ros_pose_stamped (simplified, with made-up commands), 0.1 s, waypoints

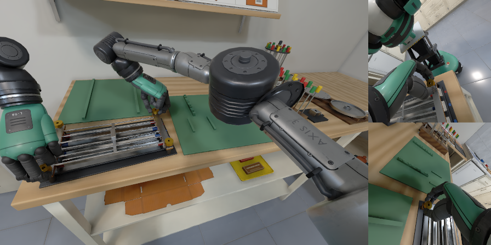R 638 -135 874, 1 -1 -100, -29 -96 1, 17, tips 13 30 124, 24 61 125, 6 62 125, -10 43 56, -22 42 51. L 479 147 872, 0 0 -100, 99 13 0, 16, tips 15 -28 124, 23 -59 124, 6 -60 125, -10 -43 56, -22 -42 51. Base. Head -22 25. Camera 204 -35 1185, 69 -35 -63, -37 -92 10
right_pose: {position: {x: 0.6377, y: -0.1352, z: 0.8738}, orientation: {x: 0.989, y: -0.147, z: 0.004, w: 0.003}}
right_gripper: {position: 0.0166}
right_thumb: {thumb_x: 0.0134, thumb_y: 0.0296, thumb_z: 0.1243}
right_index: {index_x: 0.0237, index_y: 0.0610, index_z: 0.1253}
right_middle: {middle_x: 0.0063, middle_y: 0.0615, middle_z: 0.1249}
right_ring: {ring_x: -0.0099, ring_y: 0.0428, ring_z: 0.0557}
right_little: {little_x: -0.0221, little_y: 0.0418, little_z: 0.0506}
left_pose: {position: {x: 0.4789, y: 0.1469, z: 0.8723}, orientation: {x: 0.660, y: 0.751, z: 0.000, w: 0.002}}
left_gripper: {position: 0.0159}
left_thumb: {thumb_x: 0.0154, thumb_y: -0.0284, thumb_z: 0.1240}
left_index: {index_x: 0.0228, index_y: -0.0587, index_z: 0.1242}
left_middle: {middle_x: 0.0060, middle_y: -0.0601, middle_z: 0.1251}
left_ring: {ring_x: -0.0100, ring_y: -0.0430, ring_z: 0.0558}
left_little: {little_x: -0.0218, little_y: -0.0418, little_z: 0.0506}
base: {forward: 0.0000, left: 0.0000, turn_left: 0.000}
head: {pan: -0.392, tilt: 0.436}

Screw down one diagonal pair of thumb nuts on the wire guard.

right_pose: {position: {x: 0.6377, y: -0.1352, z: 0.8758}, orientation: {x: 0.987, y: -0.162, z: 0.000, w: 0.001}}
right_gripper: {position: 0.0032}
right_thumb: {thumb_x: 0.0124, thumb_y: 0.0296, thumb_z: 0.1243}
right_index: {index_x: 0.0247, index_y: 0.0610, index_z: 0.1253}
right_middle: {middle_x: 0.0053, middle_y: 0.0615, middle_z: 0.1249}
right_ring: {ring_x: -0.0099, ring_y: 0.0418, ring_z: 0.0567}
right_little: {little_x: -0.0221, little_y: 0.0418, little_z: 0.0518}
left_pose: {position: {x: 0.4789, y: 0.1469, z: 0.8743}, orientation: {x: 0.670, y: 0.743, z: 0.005, w: 0.001}}
left_gripper: {position: 0.0029}
left_thumb: {thumb_x: 0.0154, thumb_y: -0.0294, thumb_z: 0.1240}
left_index: {index_x: 0.0238, index_y: -0.0587, index_z: 0.1242}
left_middle: {middle_x: 0.0070, middle_y: -0.0611, middle_z: 0.1251}
left_ring: {ring_x: -0.0101, ring_y: -0.0433, ring_z: 0.0556}
left_little: {little_x: -0.0211, little_y: -0.0410, little_z: 0.0513}
base: {forward: 0.0000, left: 0.0003, turn_left: -0.001}
head: {pan: -0.389, tilt: 0.435}
